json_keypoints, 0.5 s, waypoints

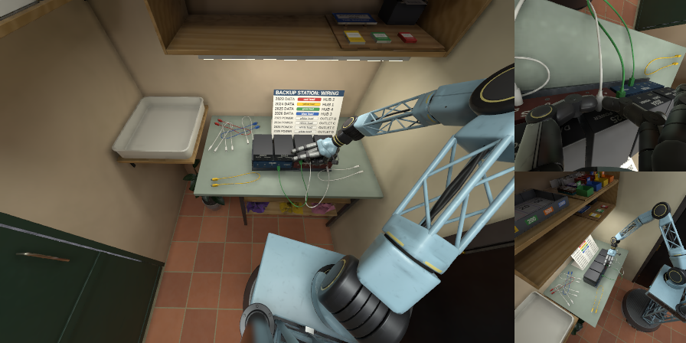R 647 116 105, -16 48 -86, -27 82 51, 6, tips 0 -16 158, 30 124 157, 0 13 161, -30 111 168. Base. Camera 8 223 896, 53 16 -83, 28 -96 0
{"arm": {"points": [667.1, 58.6, 208.6, 650.8, 105.5, 98.6, 643.8, 126.6, 111.6], "thumb": [0.0, -16.4, 157.7], "index": [30.3, 124.3, 157.2], "middle": [0.0, 12.6, 160.7], "ring": [-30.3, 111.4, 167.8]}, "base": [0.0, 0.0, 0.000]}

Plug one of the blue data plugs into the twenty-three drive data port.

{"arm": {"points": [663.7, 27.4, 293.8, 649.5, 67.1, 179.4, 637.6, 102.3, 201.2], "thumb": [0.0, -24.3, 158.1], "index": [30.3, 124.5, 157.9], "middle": [0.0, 21.2, 159.7], "ring": [-30.3, 124.4, 157.1]}, "base": [0.1, 0.0, 0.000]}
